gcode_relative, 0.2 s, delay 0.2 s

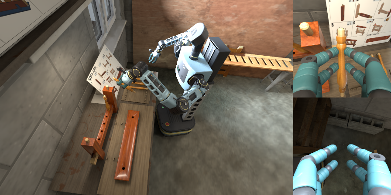R 270 -439 741, 45 0 -89, 0 -100 0, 19, tips 18 -18 131, 19 18 131, -19 17 131, -19 -17 131. L 604 167 1070, 50 -36 -78, -45 -88 12, 7, tips 19 10 130, 19 -13 130, -19 -14 131, -19 13 130. Base. Camera 573 805 1742, -14 -59 -80, -99 16 5

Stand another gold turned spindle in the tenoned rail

T2 G91 G1 X24.2 Y33.1 Z20.7 A-4.2 B-8.5 C-0.6 S0.0
